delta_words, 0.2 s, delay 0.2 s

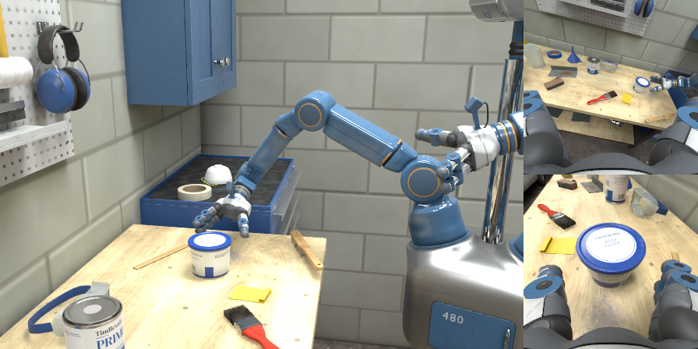R -108 517 1297, -33 46 -82, -93 0 38, 115, tips 0 -72 116, 15 70 117, -15 70 117. L 308 215 892, -95 29 10, 3 -23 97, 115, tips 0 92 100, 15 -88 106, -15 -88 106. Camera 616, 0 27 96, 100 0 0

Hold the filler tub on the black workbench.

R left 13 down 50 near 31 tipaway 0i500498500m500498500 L right 0t500500500i500497497m500497497
